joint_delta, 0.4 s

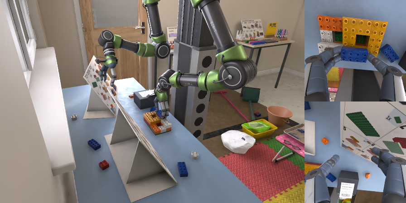R joints 4 -21 132 40 -109 80, 339 -169 207, 21 -1 -98, 27 -96 6, 78, tips 0 -48 146, 12 47 147, -12 47 147. L joints -71 -44 120 18 -40 151, 113 68 67, 1 2 -100, 1 -100 -2, 57, tips 0 35 144, 12 -39 146, -12 -40 146. Torso joints 705. Base. Camera 571 933 660, -38 -80 -47, -91 42 1

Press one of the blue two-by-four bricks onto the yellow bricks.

R500501502501498502501t500500500i500500500m500500500 L497506476502516497485t500478495i500521497m500520497 T499 B500500500
